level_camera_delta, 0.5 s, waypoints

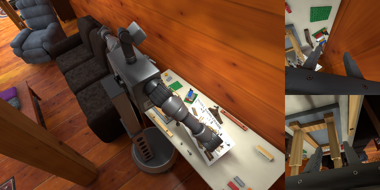R -15 1209 739, -35 76 54, -83 2 -56, 49. L -104 1072 1199, 80 55 -25, 59 -63 50, 53. Base. Camera 2105, -15 77 62, 98 19 0

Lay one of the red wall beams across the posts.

R595409475529492477500 L465525456581501495500
